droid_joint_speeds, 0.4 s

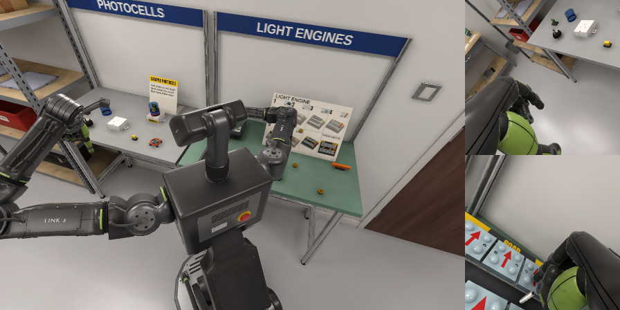R joints 87 52 -102 85 34 -70 94, 623 -405 68, 21 -18 -96, 71 -65 27, 0, tips 21 44 80, 17 49 125, 6 44 75, -10 40 66, -23 38 60. L joints 145 73 -103 121 90 -99 62, 377 333 334, 0 0 -100, -95 -32 0, 36, tips 15 -12 124, 15 -82 125, 6 -43 74, -10 -40 66, -22 -39 59. Torso joints 412. Base. Camera -351 178 870, 61 -37 -70, -47 -88 5

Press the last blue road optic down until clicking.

[0.17, 0.11, 0.03, 0.23, 0.09, -0.18, -0.08, 1.00, 0.000, 0.000, 0.000, 0.001, -0.003, -0.001, 0.000, 0.000, 0.000, 0.000, 0.000, 0.000, 0.000, 0.000, 0.000, 0.01, 0.03, 0.00, 0.03, 0.00, -0.01, 0.00, 0.62, 0.000, 0.000, 0.000, 0.000, 0.000, 0.000, 0.000, 0.000, 0.000, 0.000, 0.000, 0.000, 0.000, 0.000, 0.000, 0.005, 0.000, 0.000, 0.000]
